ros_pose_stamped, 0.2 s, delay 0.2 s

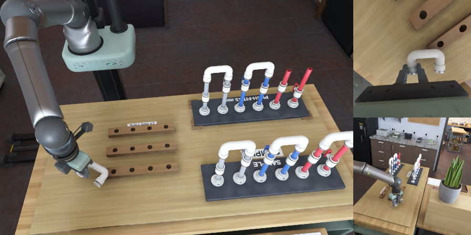R 696 73 56, 0 0 -100, 54 84 0, 24. Base. Camera 1077 370 803, -60 2 -80, 8 100 -4
pose: {position: {x: 0.6961, y: 0.0729, z: 0.0561}, orientation: {x: 0.280, y: 0.960, z: -0.002, w: 0.001}}
gripper: {position: 0.0239}
base: {forward: 0.0000, left: 0.0000, turn_left: 0.000}

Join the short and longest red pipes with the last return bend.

pose: {position: {x: 0.6036, y: 0.0223, z: 0.0603}, orientation: {x: 0.341, y: 0.940, z: -0.002, w: -0.001}}
gripper: {position: 0.0000}
base: {forward: 0.0000, left: 0.0001, turn_left: 0.000}
